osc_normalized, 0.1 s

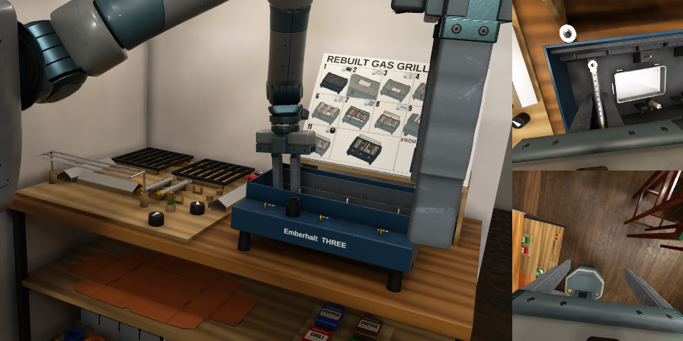R 668 -95 361, 0 0 -100, 0 -100 0, 128. L 410 640 76, 13 -2 -99, 98 -13 13, 26. Base. Camera 644 -469 468, -26 92 -27, 95 29 8

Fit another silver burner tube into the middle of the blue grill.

[0.000, 0.000, 0.000, 0.000, 0.000, 0.000, -1.00, -0.005, -0.002, 0.021, 0.000, 0.000, 0.000, 0.50, 0.000, 0.000, 0.000]
